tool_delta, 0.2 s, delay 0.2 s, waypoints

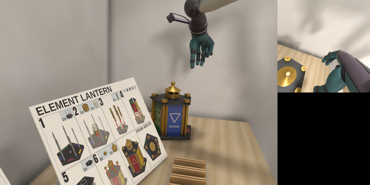R 233 154 1031, -1 100 0, 51 0 86, 70, tips 15 4 124, 24 89 125, 6 89 126, -10 40 66, -22 39 60. Base. Camera 1255, 1 26 97, 100 -3 0

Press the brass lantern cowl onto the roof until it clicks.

R466511483500499500499t500500500i500500500m500500500r500500500l500500500 B500500500
